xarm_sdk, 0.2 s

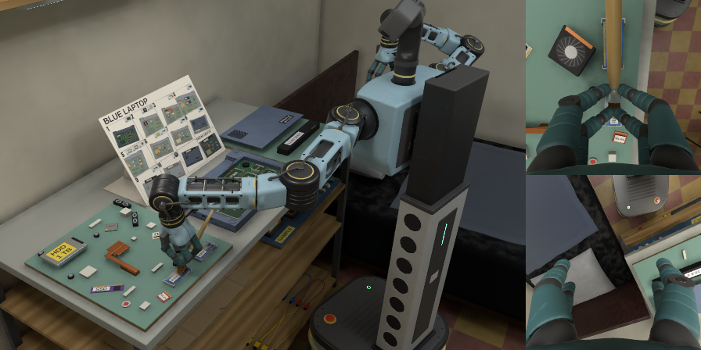R 300 -290 1043, 0 0 -100, 20 98 0, 112, tips 19 -66 131, 19 66 131, -19 66 131, -19 -66 131. L 182 701 880, 5 -17 -98, -97 -26 0, 6, tips 19 12 131, 19 -10 131, -19 -5 130, -19 6 130. Base. Camera -671 1227 1740, 62 -58 -53, -69 -73 0
right.set_servo_cartesian([300.1, -290.3, 1043.3, -179.9, 0.0, 168.6])
right.set_gripper_position(850)
right.move_thumb(18.6, -65.9, 131.1)
right.move_index(18.6, 65.7, 131.2)
right.move_middle(-18.6, 65.7, 131.2)
right.move_ring(-18.6, -65.7, 131.2)
left.set_servo_cartesian([182.1, 701.4, 879.7, -179.9, -10.0, -75.2])
left.set_gripper_position(47)
left.move_thumb(18.6, 12.2, 130.6)
left.move_index(18.6, -10.2, 131.5)
left.move_middle(-18.6, -5.3, 129.6)
left.move_ring(-18.6, 5.5, 129.5)
base.move(0.0, 0.0, 0.0)

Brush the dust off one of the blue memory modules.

right.set_servo_cartesian([299.9, -290.5, 1043.3, -180.0, 0.0, 168.6])
left.set_servo_cartesian([180.1, 705.8, 878.8, -179.9, -9.9, -75.2])
left.set_gripper_position(0)
left.move_thumb(18.6, 0.2, 125.6)
left.move_index(18.6, 9.8, 121.5)
left.move_middle(-18.6, 10.1, 120.9)
left.move_ring(-18.6, -9.9, 120.9)
base.move(-0.1, 0.1, 0.0)
